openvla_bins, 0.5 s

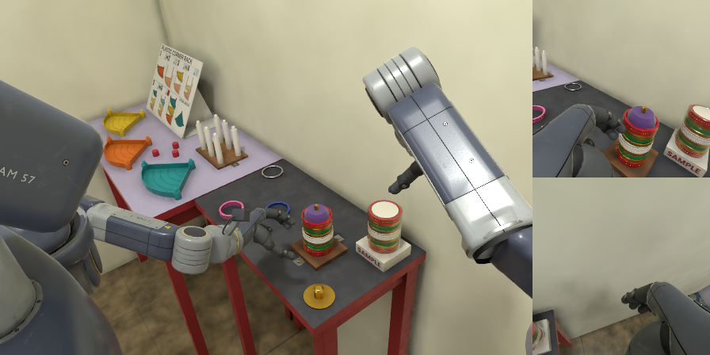R 259 26 628, -4 59 81, 98 17 -8, 96, tips 15 -12 123, 21 106 124, 4 106 125, -13 107 122, -28 104 102. L 47 131 882, 82 42 38, -1 67 -74, 72, tips 15 -3 125, 24 -90 126, 7 -90 126, -10 -40 66, -21 -39 60. Base. Camera 718, -12 -83 -55

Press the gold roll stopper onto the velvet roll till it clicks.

128 128 128 128 128 128 255 128 128 128 128 128 128 128 128 128 128 128 128 128 128 128 141 185 107 142 143 137 115 128 124 128 128 135 128 128 134 128 128 128 128 128 128 128 128 128 128
